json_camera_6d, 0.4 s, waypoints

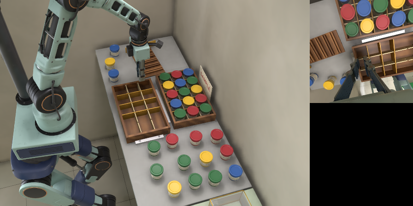R -62 -122 1473, 0 66 75, 31 71 -63, 18. Base. Camera 1130, 0 -66 -75
{"arm": {"position": [-0.062, -0.122, 1.473], "rotation": [0.951, -0.233, 0.205, 0.311, 0.711, -0.630], "gripper": 0.018}, "base": [0.000, 0.000, 0.000]}

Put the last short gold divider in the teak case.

{"arm": {"position": [-0.065, -0.237, 1.574], "rotation": [0.939, -0.257, 0.228, 0.344, 0.709, -0.616], "gripper": 0.018}, "base": [0.000, 0.000, 0.000]}
